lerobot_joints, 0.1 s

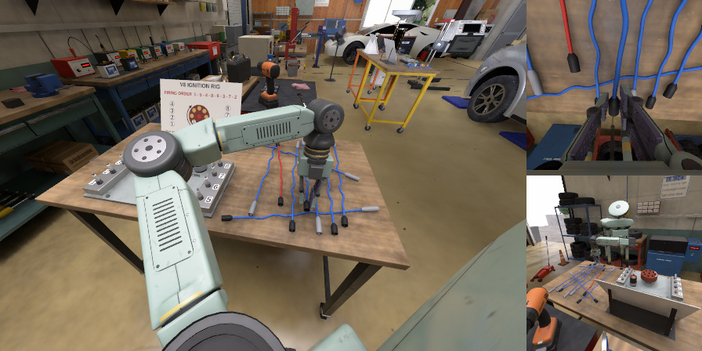R joints -6 106 79 108 62 99 -70, 484 -331 938, -14 10 -99, -58 -81 0, 18. Torso joints 614. Base. Head -29 41. Camera 230 -40 1351, 66 -36 -66, -48 -88 0
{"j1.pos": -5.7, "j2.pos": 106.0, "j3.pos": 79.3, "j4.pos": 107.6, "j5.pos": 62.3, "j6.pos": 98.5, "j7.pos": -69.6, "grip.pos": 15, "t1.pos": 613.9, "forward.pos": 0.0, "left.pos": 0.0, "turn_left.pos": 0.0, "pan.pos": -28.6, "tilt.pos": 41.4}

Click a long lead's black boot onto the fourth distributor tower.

{"j1.pos": -7.1, "j2.pos": 108.7, "j3.pos": 76.1, "j4.pos": 106.7, "j5.pos": 65.2, "j6.pos": 98.8, "j7.pos": -65.6, "grip.pos": 0, "t1.pos": 613.9, "forward.pos": 0.0, "left.pos": 0.0, "turn_left.pos": 0.0, "pan.pos": -28.5, "tilt.pos": 41.4}
